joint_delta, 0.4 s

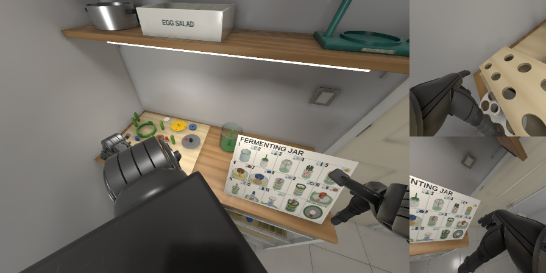R joints 134 22 -117 132 -102 68 -69, 402 -29 1217, 0 0 -100, 100 0 0, 81, tips 13 -10 103, 18 89 104, 3 90 105, -11 90 102, -24 88 86. L joints 5 15 112 95 -21 -70 22, -84 662 920, 3 4 -100, 71 -71 -1, 81, tips 27 26 96, 23 -121 81, 4 -34 53, -9 -32 50, -18 -31 46. Torso joints 872. Base. Head 57 48. Camera 95 68 1540, 36 56 -74, 84 -54 0

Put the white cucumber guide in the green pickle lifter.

R500501500501500500500500 L517497478522474475505499t500501499i501500499m500501500r500500500l500500500 B500500500
